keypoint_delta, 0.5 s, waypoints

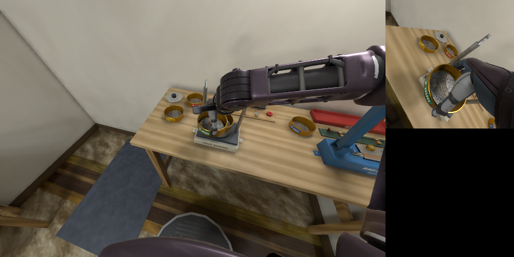R 62 325 308, 0 100 -4, -12 4 99, 81, tips 13 -17 100, 18 95 100, 3 95 102, -11 92 101, -24 88 86. Base. Head 11 50. Camera 489, 0 76 65, 100 0 0

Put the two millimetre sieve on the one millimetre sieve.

R547512563496499499508500500t498506501i499494502m500493501r501494502l500500500
